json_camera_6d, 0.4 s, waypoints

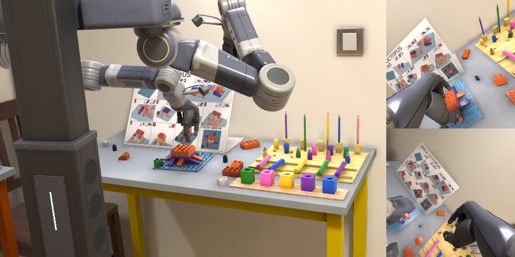R 118 -173 1629, 7 96 28, 11 -28 95, 9, tips 15 30 124, 15 64 126, 6 43 74, -10 40 66, -22 40 59. L -4 20 1720, 7 96 27, -37 28 -89, 33, tips 15 -13 124, 15 -79 125, 6 -44 74, -10 -40 66, -21 -39 59. Base. Camera 600, -7 -96 -27
{"right": {"position": [0.118, -0.173, 1.629], "rotation": [-0.992, 0.035, 0.125, 0.110, -0.282, 0.953], "gripper": 0.009, "thumb": [0.015, 0.030, 0.124], "index": [0.015, 0.064, 0.126], "middle": [0.006, 0.043, 0.074], "ring": [-0.010, 0.040, 0.066], "little": [-0.022, 0.040, 0.059]}, "left": {"position": [-0.004, 0.020, 1.720], "rotation": [0.927, 0.039, -0.373, -0.369, 0.280, -0.886], "gripper": 0.033, "thumb": [0.015, -0.013, 0.124], "index": [0.015, -0.079, 0.125], "middle": [0.006, -0.044, 0.074], "ring": [-0.010, -0.040, 0.066], "little": [-0.021, -0.039, 0.059]}, "base": [0.000, 0.000, 0.000]}

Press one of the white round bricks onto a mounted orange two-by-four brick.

{"right": {"position": [0.118, -0.173, 1.629], "rotation": [-0.990, 0.031, 0.140, 0.126, -0.281, 0.952], "gripper": 0.009, "thumb": [0.015, 0.029, 0.124], "index": [0.015, 0.063, 0.126], "middle": [0.006, 0.043, 0.074], "ring": [-0.010, 0.040, 0.066], "little": [-0.021, 0.040, 0.059]}, "left": {"position": [0.036, 0.047, 1.644], "rotation": [0.936, 0.036, -0.350, -0.346, 0.278, -0.896], "gripper": 0.017, "thumb": [0.016, -0.022, 0.124], "index": [0.015, -0.071, 0.125], "middle": [0.006, -0.044, 0.074], "ring": [-0.010, -0.041, 0.066], "little": [-0.021, -0.039, 0.059]}, "base": [0.000, -0.001, 0.000]}
